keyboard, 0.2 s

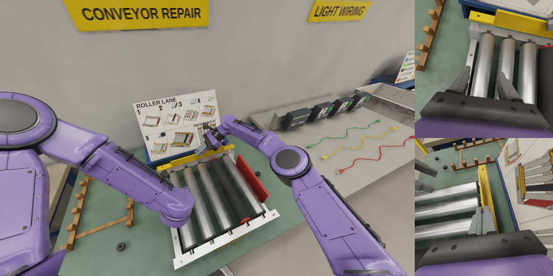R -45 538 456, -71 64 -28, -37 0 93, 5. L -124 549 252, -22 81 54, 93 0 37, 59. Base. Camera 684, 0 69 72, 100 0 0

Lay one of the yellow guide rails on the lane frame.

R> s1 x5
